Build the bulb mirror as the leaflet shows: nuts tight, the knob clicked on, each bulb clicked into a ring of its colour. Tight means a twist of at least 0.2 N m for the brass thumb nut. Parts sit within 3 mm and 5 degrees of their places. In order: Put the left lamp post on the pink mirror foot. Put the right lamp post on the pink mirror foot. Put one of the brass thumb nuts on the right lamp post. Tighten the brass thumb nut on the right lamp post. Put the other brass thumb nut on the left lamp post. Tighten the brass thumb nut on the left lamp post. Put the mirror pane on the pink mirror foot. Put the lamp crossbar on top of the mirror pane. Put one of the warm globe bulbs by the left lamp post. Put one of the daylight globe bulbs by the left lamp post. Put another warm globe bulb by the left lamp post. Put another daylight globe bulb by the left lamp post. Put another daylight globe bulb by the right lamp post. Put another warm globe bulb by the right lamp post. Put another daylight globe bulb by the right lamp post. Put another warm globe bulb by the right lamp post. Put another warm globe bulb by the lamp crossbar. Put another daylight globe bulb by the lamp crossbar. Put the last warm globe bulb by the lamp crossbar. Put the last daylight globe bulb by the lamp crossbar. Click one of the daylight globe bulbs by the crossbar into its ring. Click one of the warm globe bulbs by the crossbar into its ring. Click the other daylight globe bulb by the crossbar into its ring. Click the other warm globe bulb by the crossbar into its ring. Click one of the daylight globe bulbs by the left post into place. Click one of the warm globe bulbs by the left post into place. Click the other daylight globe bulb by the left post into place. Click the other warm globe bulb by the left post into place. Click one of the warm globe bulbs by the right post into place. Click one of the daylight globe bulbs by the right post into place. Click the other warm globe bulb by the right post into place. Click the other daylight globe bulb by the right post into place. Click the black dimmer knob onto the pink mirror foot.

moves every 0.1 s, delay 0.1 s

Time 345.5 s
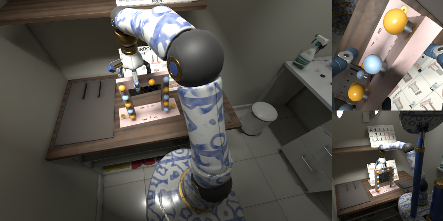C555 R469613372499600500476500597112t500442647i558531646m440532645e514537305 E490555

hold
Ri498499500
hold
Rm501500500
R500496500
R500489500500499500500
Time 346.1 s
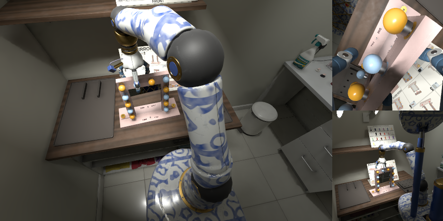C555 R469613372499600500476500597100t500442647i550529647m449529647e514537305 E490555

R496484498500498500500
R487486495500496500500
R477490493500494500500
R471496492500492500500
R470500491500491500500
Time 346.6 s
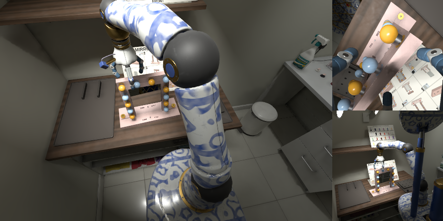C555 R462606370499600500469500595100t500442647i550529647m449529647e512538305 E490555

R472505492500492500500
R477509494500494500500
R488515497500497500500
R497515499t500504500i496498500m504498500
R501509500t500509500i491495500m508495500
